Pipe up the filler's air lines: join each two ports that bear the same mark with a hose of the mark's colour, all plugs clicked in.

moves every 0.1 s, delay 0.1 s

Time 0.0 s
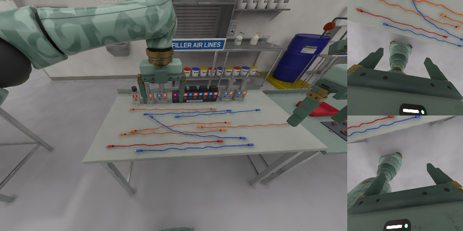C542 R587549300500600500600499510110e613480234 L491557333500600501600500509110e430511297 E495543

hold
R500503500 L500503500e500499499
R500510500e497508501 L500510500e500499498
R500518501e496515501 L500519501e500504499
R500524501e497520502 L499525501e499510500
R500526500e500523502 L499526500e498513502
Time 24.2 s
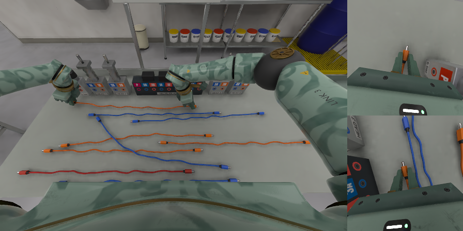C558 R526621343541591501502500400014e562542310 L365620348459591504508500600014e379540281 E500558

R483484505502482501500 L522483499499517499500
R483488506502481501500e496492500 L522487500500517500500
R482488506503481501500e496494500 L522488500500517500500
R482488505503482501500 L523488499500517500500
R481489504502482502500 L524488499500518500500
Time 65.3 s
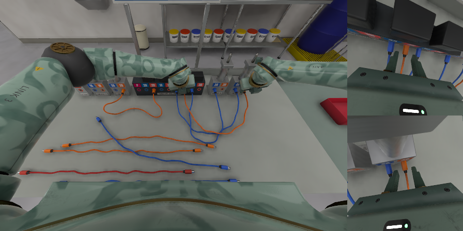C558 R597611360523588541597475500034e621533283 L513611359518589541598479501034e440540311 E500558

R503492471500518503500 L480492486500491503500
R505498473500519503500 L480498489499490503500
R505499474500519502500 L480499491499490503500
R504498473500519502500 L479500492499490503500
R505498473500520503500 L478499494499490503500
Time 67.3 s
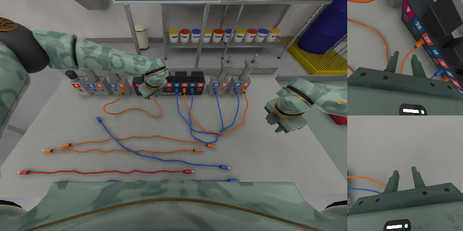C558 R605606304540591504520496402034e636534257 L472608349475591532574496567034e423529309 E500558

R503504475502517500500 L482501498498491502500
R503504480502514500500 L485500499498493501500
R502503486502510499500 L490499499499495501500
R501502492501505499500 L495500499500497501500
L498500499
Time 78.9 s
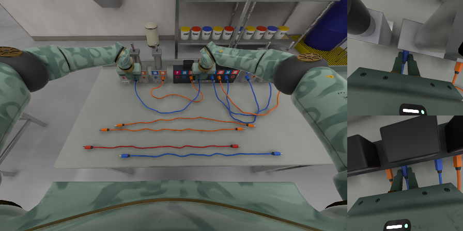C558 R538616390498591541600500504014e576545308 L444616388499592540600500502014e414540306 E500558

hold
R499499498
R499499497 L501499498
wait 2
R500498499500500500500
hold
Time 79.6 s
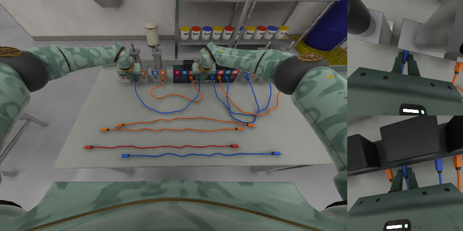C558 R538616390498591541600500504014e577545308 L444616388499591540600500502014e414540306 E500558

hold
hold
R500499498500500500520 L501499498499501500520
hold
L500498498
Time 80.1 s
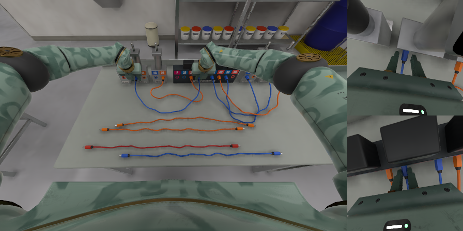C558 R538616390499591541600500504014e576545308 L445616388499592540600500501032e414541306 E500558

hold
R500499500
R500493494 L500493495
R501485487 L500485489500499500500
R505478478500504500500 L497478480500495500500
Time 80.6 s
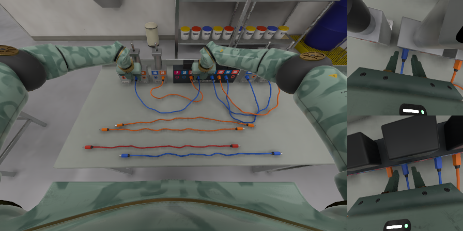C558 R538615389498591541600500504034e577544308 L445615387499592540600500501034e413540306 E500558

R509476470500509500500 L494476471500491500500
R514482467500514500500 L491483467500486500500
R518492467499518500500 L488492468500483500500
R519498468499520500500 L487499469500481500500
R519499469499520500500 L487500470500480500500
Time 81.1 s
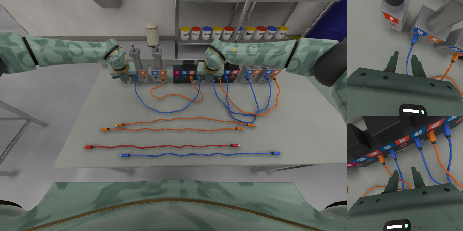C558 R543607375506591541599500486034e591535305 L441606374492592540598500519034e402530301 E500558

R519500469500520500500 L487501469500480500500
R519501469500521499500 L487501469499481501500
R519503468499521499500 L487502469499481501500
R519504468499520500500 L488503469500481500500
R519504468500520500500 L488504469500480500500
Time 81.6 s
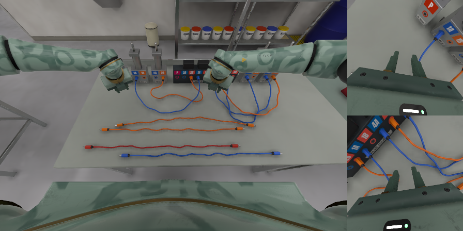C558 R553607359520591536587500452034e599532301 L435607358479592534585500552034e396527297 E500558

R518504468500520499500 L488504469500480500500
R518504469499520499500 L488505469500481501500
R518505469499519500500 L488505469499481501500
R518505468499519500500 L488504469499481500500
R518505468500520500500e514506490 L488504469500481500500
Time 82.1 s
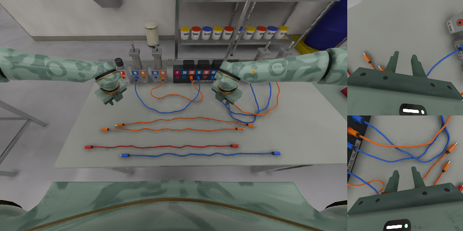C558 R563610341532591526562501422034e605532297 L428610340468591524559500581034e392527294 E500558

R517505468500520499500e514507490 L488505468500481500500
R517505468499520499500 L488505468500481501500
R517505467499520500500 L489505468499481501500
R517506467500520500500 L489506468499481500500
R517507468500519500500 L489507469500481500500
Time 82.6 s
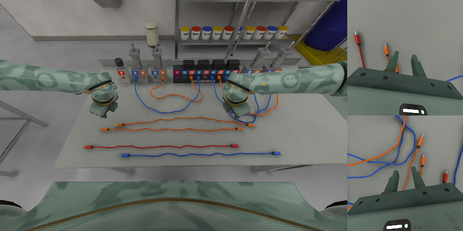C558 R572613324538591513530501405034e613535292 L422613324461591512528500596034e387529289 E500558

R516507470499518499500 L490507470500482500500
R513505476499514499500 L492505476500486500500
R508504483500510500500 L494504483500491501500
R504502490500505500500 L497502491499495501500
L499501497499498500500
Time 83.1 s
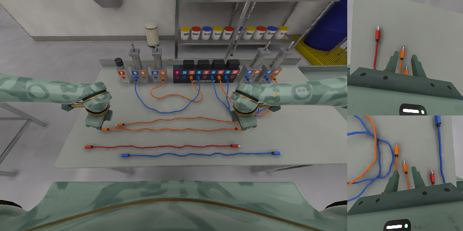C558 R579616312541591502505500400034e619538286 L418616312459591502504499600034e382532285 E500558

L500500500
R500500500500500500500
R500500500500500500497
R501505500 L500504499500499500500
R502511500500500500497 L500511499500498500500
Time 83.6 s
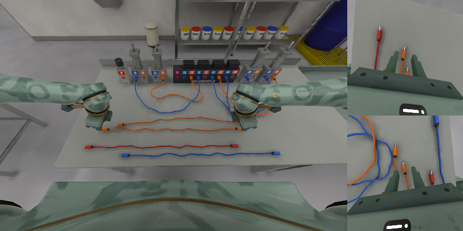C558 R579616311541591502505500400033e619538285 L418616311459591501503500600034e382532285 E500558

R503518500 L500518499500498500500
R503522500 L500522499500498500500
R502521500 L500521499
R501516500 L499516499
R500509500 L500509499
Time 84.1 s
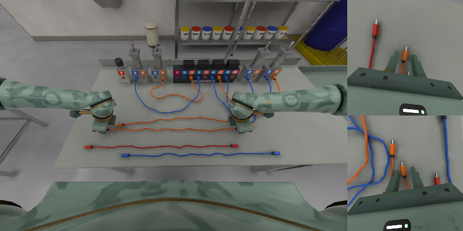C558 R580625312541591502505500400030e618543286 L418625311459591499499500600034e384538286 E500558

R500503499500499500470 L500503499501500500466
R500500500
R500499502
hold
hold
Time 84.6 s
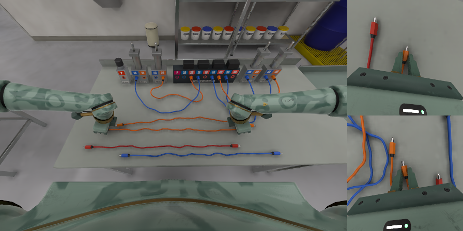C558 R580628312541591502505500400014e618544286 L418627311459591500499500600014e384539287 E500558

hold
hold
hold
R500500501
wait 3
R500489500 L500490500
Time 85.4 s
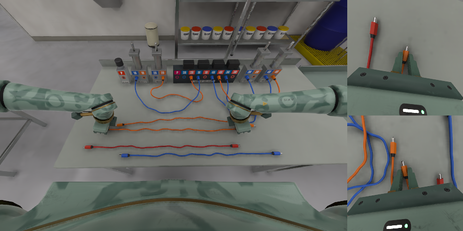C558 R580628313541591502505500400014e617544286 L418627311459591500499500600014e384539287 E500558

R499479503500499500500 L501481503500501500500
R496473515500494500500 L504474515500507500500
R493473527500488500500 L508473528499513500500
R490477539500483500500 L511477539499517500500
R489483543500481500500 L513483542500518500500
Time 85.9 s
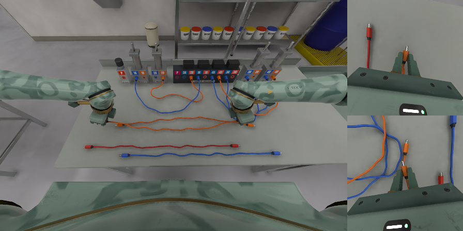C558 R578616321540591507517500402014e617538288 L420617319460591505512500599014e385533288 E500558

R488486544500481500500 L514485544501520500500
R488486544501481501500 L514486543501520500500
R488486544501480501500 L514486543500520500500
R487487542501480501500 L514487542500520500500
R486490538500480500500 L515489538501520499500
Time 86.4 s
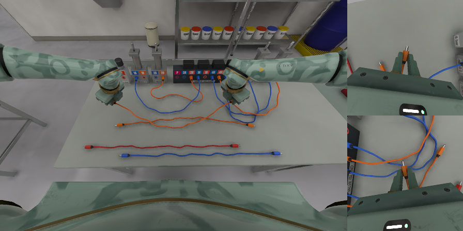C558 R573610342536591519547500412014e610533294 L426610340463591517543501590014e393528295 E500558

R486492535500480500500 L516491535501520499500
R486493531501480500500 L517494531501520499500
R486495527501481501500 L518496528500519500500
R485497525501481501500 L519497525500519500500
R484499523500481501500 L520498523501520500500
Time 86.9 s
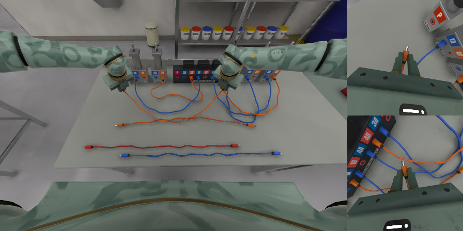C558 R566606360527591531575500434014e603532299 L434606358472591529572500570014e400527299 E500558

R484499521500480500500 L520499521501520499500
R483500520501480500500 L520500520500520499500
R483500519501481500500 L520500519500520500500
R483501518500481501500 L521501518501520500500
R484501517500480501500 L521502518500519499500
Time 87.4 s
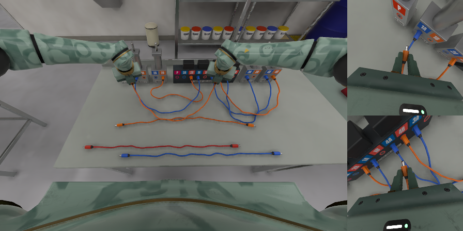C558 R556606372514591539595500468014e598533302 L446606370485591538593500536014e406529303 E500558

R484504517501481501500 L520504518500519499500
R485511518501482500500 L518510519501519500500
R487519518500484500500 L515518518501516500500
R493521514500489500500 L509521514500511500500
R497519509501494500500 L503520508500506500500
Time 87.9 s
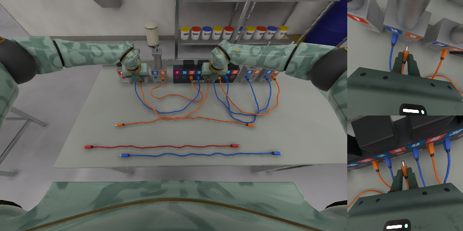C558 R549611381501591541600500497014e592538305 L455611379497591541600500507014e413534306 E500558

R500511503 L500511503
hold
L500499500
R500499499
R500499500
R500499504499500500500 L500499503
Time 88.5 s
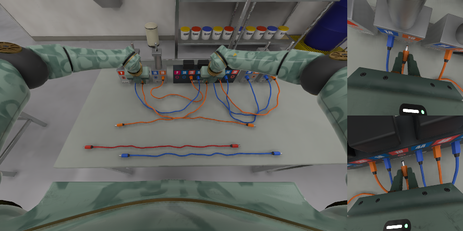C558 R548616383499591541600500502014e589542305 L455616382499591541600500502014e415539307 E500558

R500500509 L501499508500501500500
R500500512 L501500511
R500500513 L500500511501500499500
R500500513501500500500 L500499512502500500500
R500499513502500500500 L500499513503500500500
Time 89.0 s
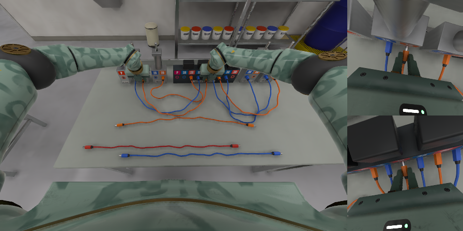C558 R548616388499592540600500502014e585544307 L455616386500591541600500501014e418540307 E500558

R499500517504500500500 L500499517504500500500
R500499518505500500500 L500499517
R500499518 L500499517504501500500
hold
R500499510503499501500 L500499509503501500500
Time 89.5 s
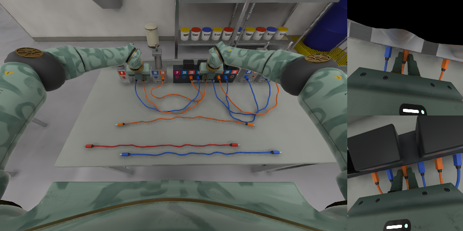C558 R548616392500591541600500501014e581545309 L455616390499591542600500502014e422542310 E500558

R500499506502499501500 L500499505501500500500
R500499502501500500500 L501499501500500500500
R500499499500500500500 L500499498
R500499499 L500499498500500499500
hold
